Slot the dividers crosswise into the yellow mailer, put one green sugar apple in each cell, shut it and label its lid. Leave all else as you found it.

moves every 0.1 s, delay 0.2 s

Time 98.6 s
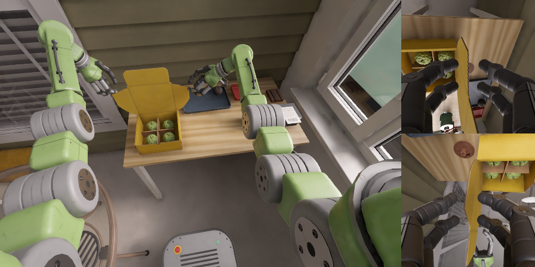C555 R496638413425565512497515401027t518478647i518521647m482521646r482479646e547597327 L408628401517595525482478596026t518521646i518479646m482478647r482522647e424584314

R495499490 L496499489 B508493500
R495500489 L496500488 B510492500
R495500488 L496500488 B511491500
R495500487 L495499488 B511491500
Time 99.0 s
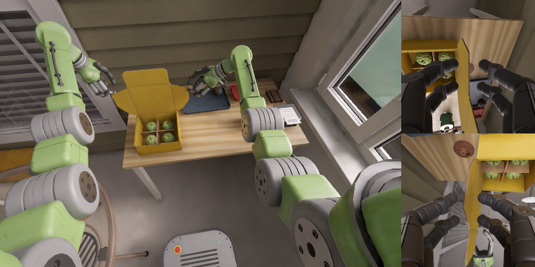C555 R494638411425565512497515401027t518478647i518521647m482521646r482479646e547601326 L406628398517595525482478596026t518521646i518479646m482478647r482522647e424588313

R494499488 L494499487 B510492500
R495498488 L495498488 B508493500
R496498491 L497498490 B506495500
R497498494 L498498494
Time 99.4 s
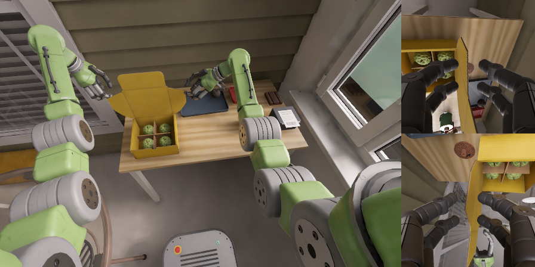C555 R491639406425565512497515401027t518478647i518521647m482521646r482479646e545605320 L403628393517595525482478596026t518521646i518479646m482478647r482522647e422591309

hold
hold
hold
hold
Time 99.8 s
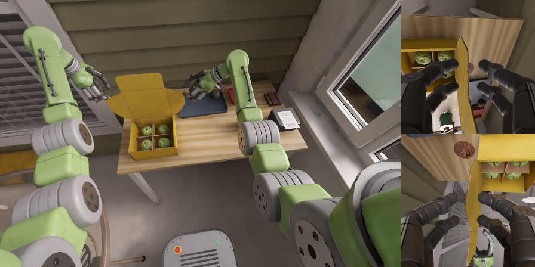C555 R490639404425565512497515401027t518478647i518521647m482521646r482479646e545605319 L402628392517595525482478596026t518521646i518479646m482478647r482522647e422591308

hold
R500501500e499492501 L502501499
R490510502e495493505 L505514502e500496501
R480519504 L509527506
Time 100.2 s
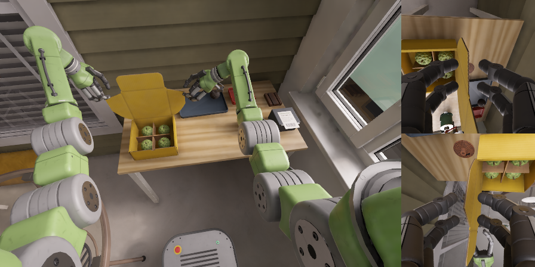C555 R490639404425565512497515401027t518478647i518521647m482521646r482479646e545605320 L402628392517595525482478596026t518521646i518479646m482478647r482522647e422591309

R476525504 L509535507
R477520504 L507530508
R486512501501500500500 L504518504
hold
